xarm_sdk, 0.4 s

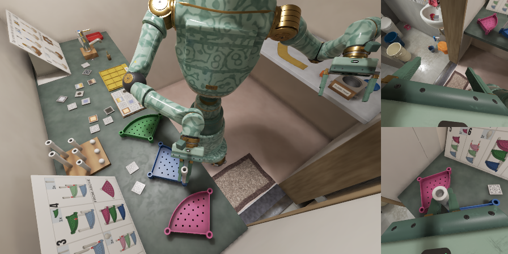R 613 -61 139, 79 -3 -61, -4 -100 0, 16. L 307 442 339, 74 -8 -67, -36 -89 -29, 110. Base. Camera 803 -25 754, -56 -6 -83, -15 99 3
right.set_servo_cartesian([612.9, -61.5, 139.2, -179.9, -52.7, -2.2])
right.set_gripper_position(127)
left.set_servo_cartesian([307.0, 442.2, 339.4, -156.2, -43.2, -38.6])
left.set_gripper_position(850)
base.move(0.0, 0.0, 0.0)

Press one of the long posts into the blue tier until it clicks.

right.set_servo_cartesian([613.0, -61.8, 119.8, -179.8, -52.7, -2.2])
right.set_gripper_position(0)
left.set_servo_cartesian([306.8, 442.2, 339.5, -156.2, -43.2, -38.7])
